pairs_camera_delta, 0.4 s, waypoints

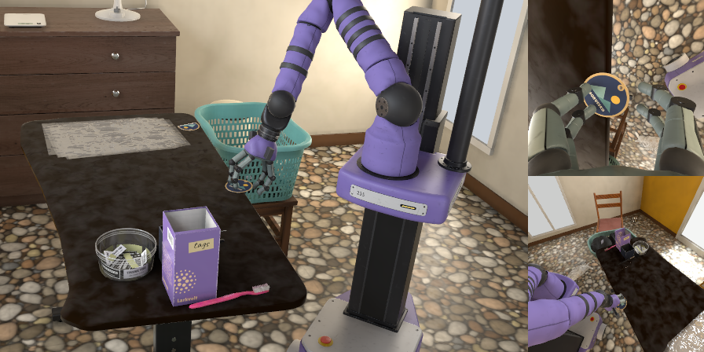R -50 25 1831, -39 88 27, 83 21 52, 66, tips 19 -42 146, 18 40 146, -18 40 146, -18 -40 146. Camera 824, 8 -90 -43

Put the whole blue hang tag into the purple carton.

position x=-7 y=+1 z=-2 rotation rx=-1.9 ry=-1.8 rz=+4.3 grip=-15 thumb thumb_x=+0 thumb_y=+9 thumb_z=+0 index index_x=+0 index_y=-7 index_z=+0 middle middle_x=+0 middle_y=-7 middle_z=+0 ring ring_x=+0 ring_y=+8 ring_z=+0
